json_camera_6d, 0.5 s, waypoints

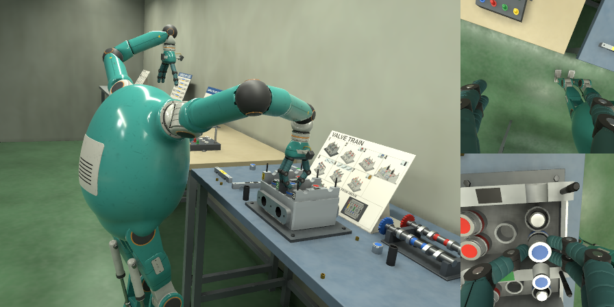R 211 100 1301, -11 97 22, -91 -1 -41, 22, tips 0 -19 145, 12 20 146, -12 21 146. L -308 -359 1940, -7 97 24, 63 23 -74, 126, tips 0 75 145, 12 -74 147, -12 -74 147. Base. Camera 1400, 7 -97 -24
{"right": {"position": [0.211, 0.100, 1.301], "rotation": [0.400, 0.241, -0.884, -0.910, -0.007, -0.414], "gripper": 0.022, "thumb": [0.000, -0.019, 0.145], "index": [0.012, 0.020, 0.146], "middle": [-0.012, 0.021, 0.146]}, "left": {"position": [-0.308, -0.359, 1.940], "rotation": [0.775, -0.101, 0.624, 0.628, 0.231, -0.743], "gripper": 0.126, "thumb": [0.000, 0.075, 0.145], "index": [0.012, -0.074, 0.147], "middle": [-0.012, -0.074, 0.147]}, "base": [0.000, 0.000, 0.000]}

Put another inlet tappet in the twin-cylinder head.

{"right": {"position": [0.213, 0.102, 1.302], "rotation": [0.400, 0.242, -0.884, -0.910, -0.008, -0.414], "gripper": 0.007, "thumb": [0.000, -0.014, 0.144], "index": [0.012, 0.016, 0.145], "middle": [-0.012, 0.016, 0.145]}, "left": {"position": [-0.307, -0.358, 1.941], "rotation": [0.775, -0.101, 0.624, 0.628, 0.231, -0.743], "gripper": 0.126, "thumb": [0.000, 0.075, 0.145], "index": [0.012, -0.074, 0.147], "middle": [-0.012, -0.074, 0.147]}, "base": [0.000, 0.000, 0.000]}
